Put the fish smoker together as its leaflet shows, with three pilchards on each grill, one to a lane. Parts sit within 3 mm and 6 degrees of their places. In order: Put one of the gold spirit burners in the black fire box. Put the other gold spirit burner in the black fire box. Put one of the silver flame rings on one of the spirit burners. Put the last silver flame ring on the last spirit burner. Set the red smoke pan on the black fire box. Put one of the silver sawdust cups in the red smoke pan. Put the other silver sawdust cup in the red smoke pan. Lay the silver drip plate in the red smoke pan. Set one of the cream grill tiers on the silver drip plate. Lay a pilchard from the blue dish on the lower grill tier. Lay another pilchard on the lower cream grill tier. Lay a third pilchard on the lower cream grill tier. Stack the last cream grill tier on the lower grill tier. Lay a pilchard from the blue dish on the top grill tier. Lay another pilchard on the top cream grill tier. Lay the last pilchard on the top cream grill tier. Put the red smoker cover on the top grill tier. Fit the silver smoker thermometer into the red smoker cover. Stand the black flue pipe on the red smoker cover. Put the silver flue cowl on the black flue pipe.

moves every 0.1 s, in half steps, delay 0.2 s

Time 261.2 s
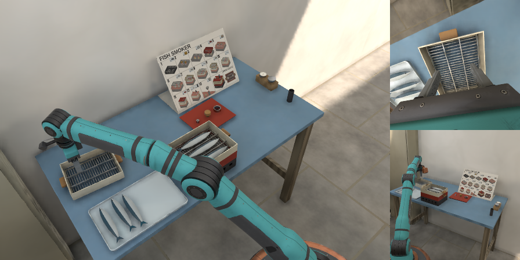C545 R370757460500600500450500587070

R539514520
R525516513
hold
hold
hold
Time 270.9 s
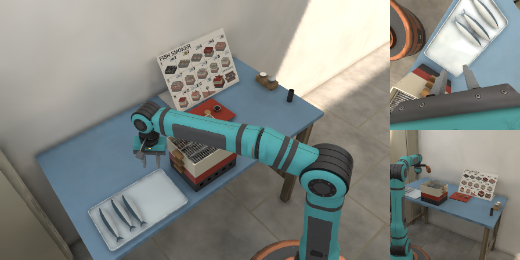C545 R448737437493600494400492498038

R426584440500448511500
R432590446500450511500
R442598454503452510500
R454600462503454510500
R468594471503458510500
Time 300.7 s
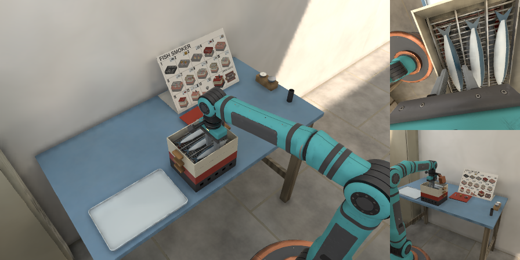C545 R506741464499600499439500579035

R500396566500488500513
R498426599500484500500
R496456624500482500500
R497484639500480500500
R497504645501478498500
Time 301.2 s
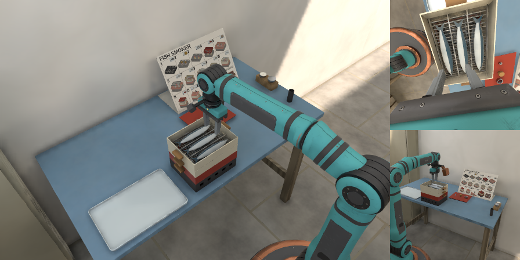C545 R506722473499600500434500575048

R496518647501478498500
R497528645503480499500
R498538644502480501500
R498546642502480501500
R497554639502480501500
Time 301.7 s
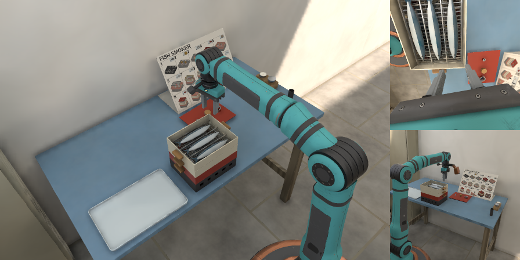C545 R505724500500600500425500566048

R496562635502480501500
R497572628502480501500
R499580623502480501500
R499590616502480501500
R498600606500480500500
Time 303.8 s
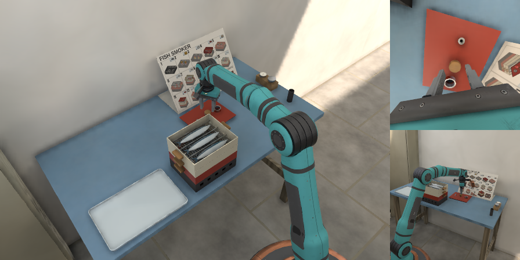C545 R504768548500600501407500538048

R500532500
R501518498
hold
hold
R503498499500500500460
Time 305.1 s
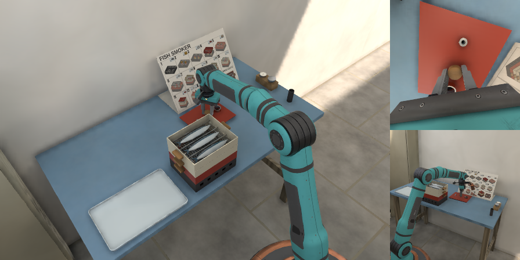C545 R504776548500600501407500537031

R501378498500502500500
R501354498
R501344498
R500342494
R501346485
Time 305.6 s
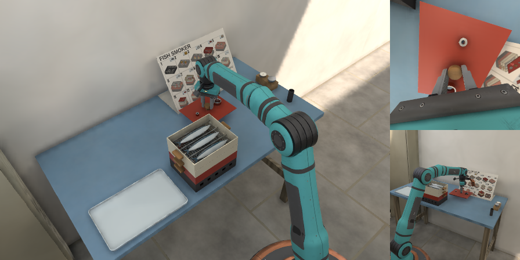C545 R504764549500600501407500538031

R498354463500502500500
R497366442
R493384413
R492402391
R490418373500502500500
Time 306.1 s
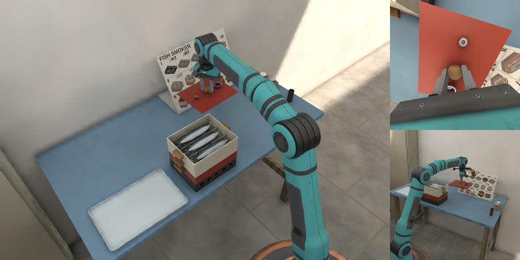C545 R504736546500600500408500539031

R490434363
R490448356
R489460354
R489470352
R490478350499502502500
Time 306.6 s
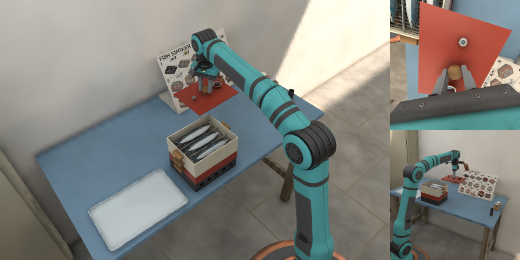C545 R501719522501600501408500540031

R488490349
R488500349
R490514356500502500500
R491528365
R493540389
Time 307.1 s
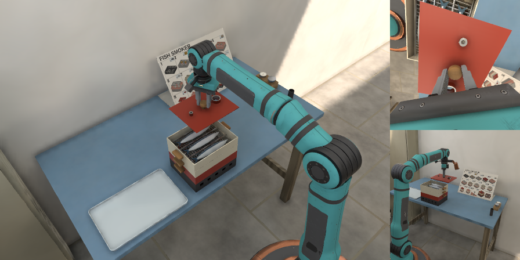C545 R499716495500600501409500541031

R494548415
R498542446
R500532470
R501516485
hold
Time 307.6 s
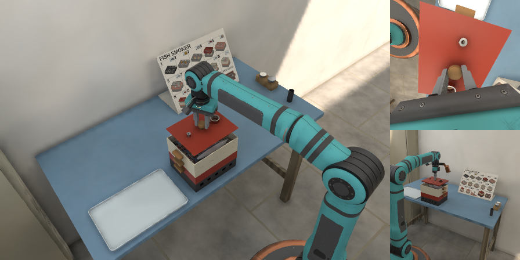C545 R497723475500600501409500542031

hold
R503496499
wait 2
R503502499
R503512499
R503522499
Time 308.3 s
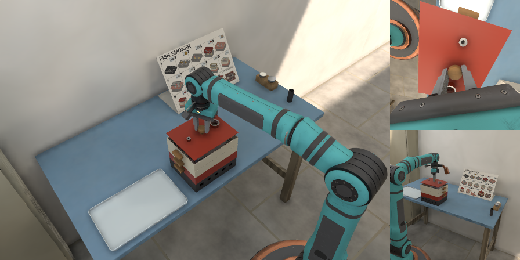C545 R497727473500600501409500541031

R503530499502502501500
R503526499
R503518499
R501508498500500500500
hold
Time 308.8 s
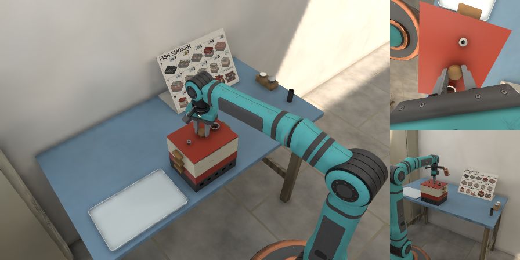C545 R497732473500600501409500542031

hold
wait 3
R503500499500500500513
hold
hold
hold
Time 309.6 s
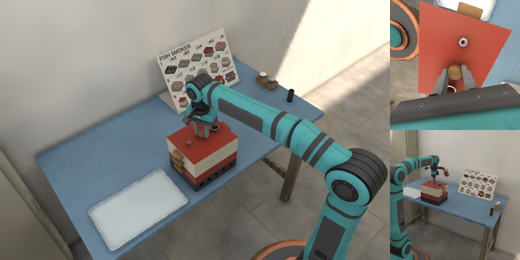C545 R496733473500600501409500542031

R503498499
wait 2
R504476501
R509458510500498500500
R524444538500492500500
R543448571500486500500
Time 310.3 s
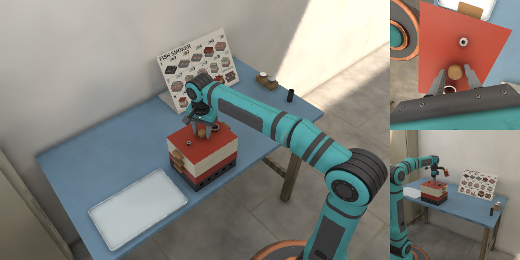C545 R497732473500600501409500542044

R561466603500480500500
R573484622500478500510
R579502630500476500500
R581510635500476500500
R581518635500474500500
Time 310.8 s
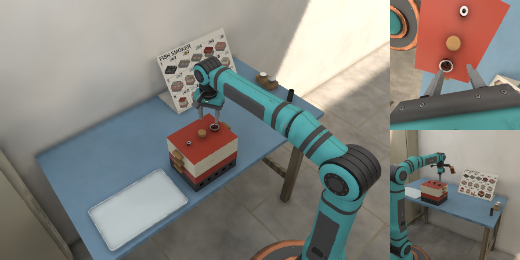C545 R505725488500600501405500533054

R583520636502474501500
R583524636502474501500
R581524635502476501500
R581526635500476500500
R581528637501476498500
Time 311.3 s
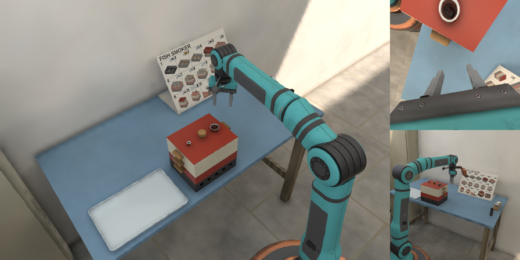C545 R520728514500600500401500517054

R581530635501476498500
R581530635503476499500
R579532635502476501500
R580532633502474501500
R577534634500474500500
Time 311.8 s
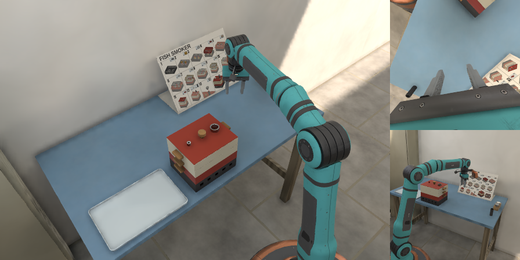C545 R535734539500600500400500501054

R580534633501474498500
R580536633501476498500
R578536632501476498500
R578538632500476500500
R578540632500474500500
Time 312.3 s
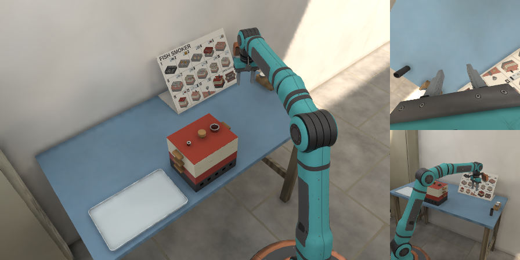C545 R550741564500600500401500484054

R578542632502474501500
R576542631502474501500
R577544629502476501500
R575546629500476500500
R574550626501476498500
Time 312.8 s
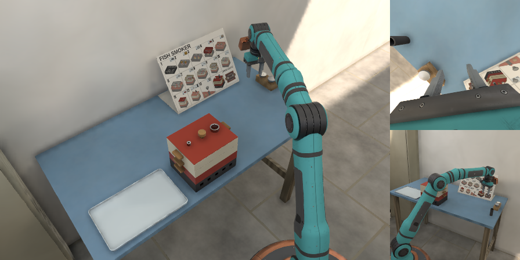C545 R565749590499600500405499468054

R570552620501476498500
R560552604501478498500
R550550586500482500500
R535542557500488500500
R521530535502492501500
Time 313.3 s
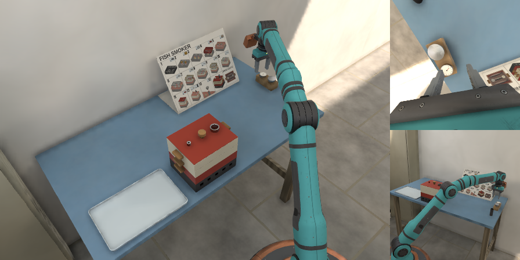C545 R578759613500600499411500454054

R509516516
hold
hold
hold
hold
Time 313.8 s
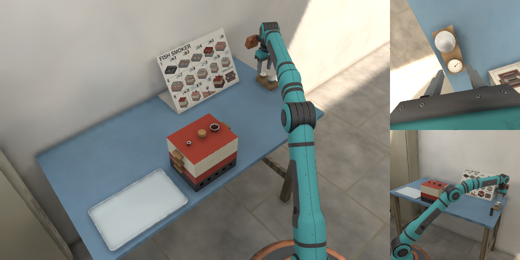C545 R582764619499600500414499450054

hold
hold
R498496495
hold
hold
R497496497
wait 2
R499506496
R499516496
R501530496
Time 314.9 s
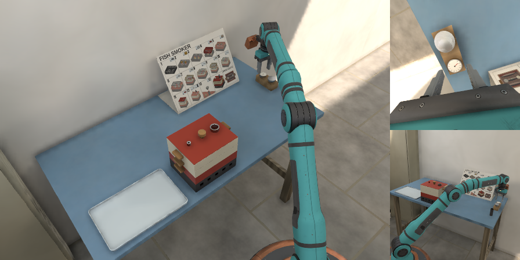C545 R582764619499600500413500450054

R501538496501498498500
R501536496
R499528496
R499514497500500500500
hold
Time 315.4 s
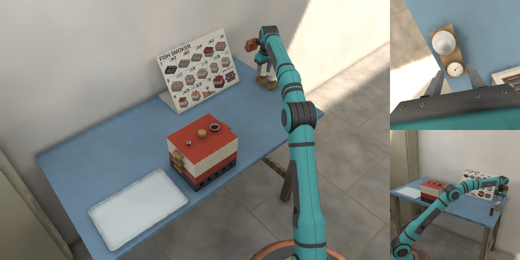C545 R582769618500600500414500449054

hold
R499498497500500500460
R499496497500500500460
R499496497500500500460
R499496497500500500490
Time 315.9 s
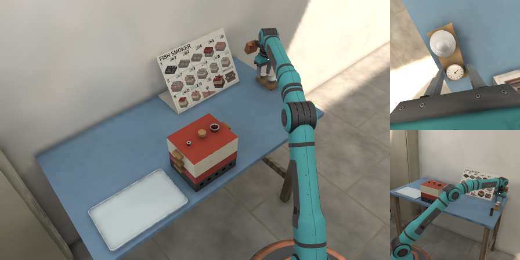C545 R582772618500600500414500449054

R499496497500500500490
R499496497500500500490
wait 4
R499474497
R499448496
R499408496
R495380490
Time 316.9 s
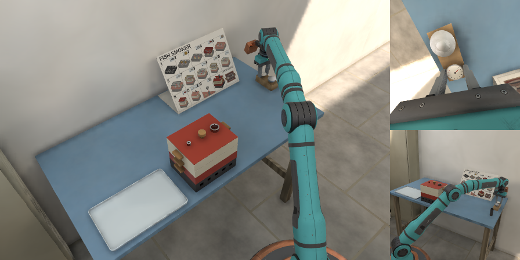C545 R582771618500600500414500449038

R484368473
R468372448
R451388419
R437404397
R429422383
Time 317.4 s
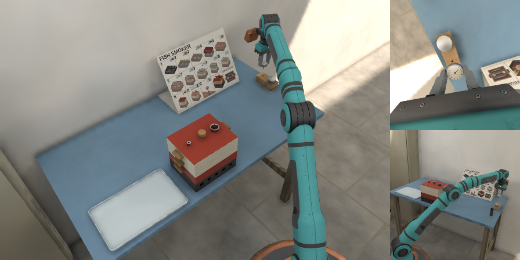C545 R579750615500600500414500449038

R425434378
R422442372
R421444372
R421448370500498500500
R419450369
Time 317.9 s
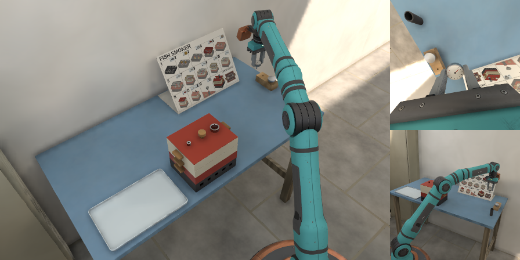C545 R566736594500600500414500449038

R420454367
R420456367
R420456367
R420458367
R418460367
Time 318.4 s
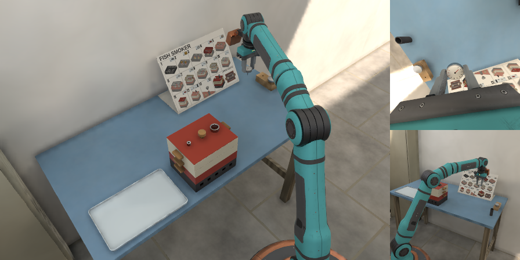C545 R551728570500600500414500449038

R418462367
R418464367
R420466367
R418468367
R418470367
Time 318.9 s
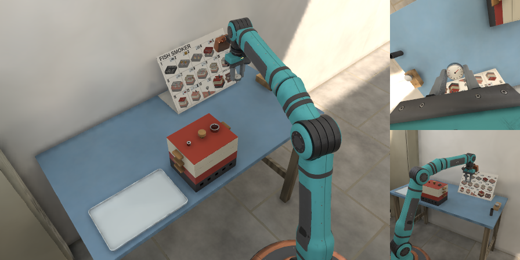C545 R535721545501600500414500449038

R418470367
R421472365
R421474365
R421476365
R419480365499498502500
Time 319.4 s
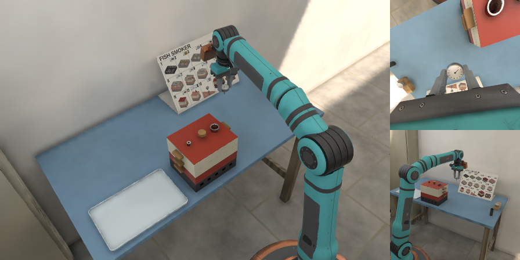C545 R520716521501600500414501449038

R418482367
R419486365
R419488365
R419494365
R421500365
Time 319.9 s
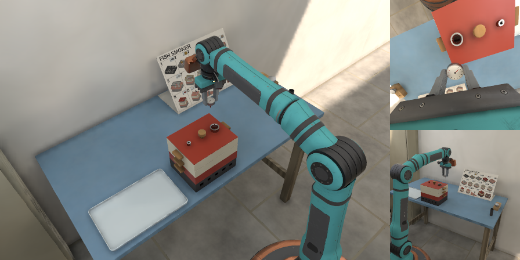C545 R504713496500600500415500448038

R421510370
R427522376
R438534395
R453542417
R468540446
